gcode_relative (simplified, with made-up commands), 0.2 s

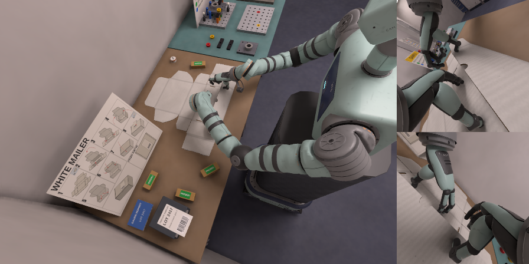R 497 -115 47, 25 0 -97, 97 2 25, 31, tips 12 9 91, 13 68 92, 5 37 63. L 529 -17 14, 21 -2 -98, -2 100 -2, 81, tips 14 7 102, 18 -84 105, 4 -90 106. Base. Camera 253 510 896, 26 -37 -89, -92 -36 -12

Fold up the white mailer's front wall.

T1 G91 G1 X-15.2 Y-0.2 Z9.7 A0.0 B0.0 C0.0 S27.8
T1 M100 (thumb) 0.1 1.0 -0.9
T2 G91 G1 X1.0 Y0.1 Z-0.6 A0.0 B0.0 C0.0 S67.5
